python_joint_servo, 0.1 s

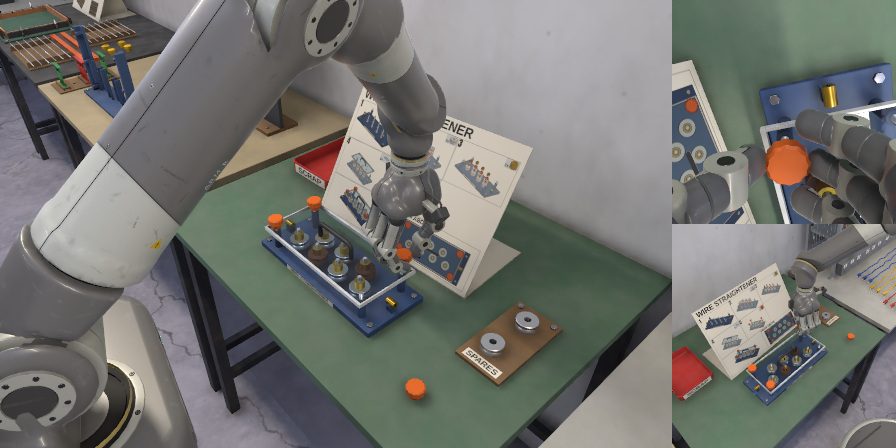R joints 6 41 31 98 -42 56 -153, 602 172 112, 0 0 -100, -100 9 0, 27, tips 0 -24 175, 30 16 176, 0 26 179, -30 17 176. Torso joints 768. Base. Camera 161 -420 725, 37 71 -60, 88 -48 -4
arm.servo_j([0.102, 0.714, 0.546, 1.718, -0.732, 0.983, -2.662])
arm.gripper.move(0.027)
arm.move_thumb(0.000, -0.024, 0.175)
arm.move_index(0.030, 0.016, 0.176)
arm.move_middle(0.000, 0.026, 0.179)
arm.move_ring(-0.030, 0.017, 0.176)
torso.move(0.768)
base.move(0.000, 0.000, 0.000)

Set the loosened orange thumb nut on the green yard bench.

arm.servo_j([0.070, 0.693, 0.449, 1.719, -0.641, 0.953, -2.270])
arm.gripper.move(0.012)
arm.move_thumb(0.000, -0.014, 0.172)
arm.move_index(0.030, 0.017, 0.176)
arm.move_middle(0.000, 0.015, 0.175)
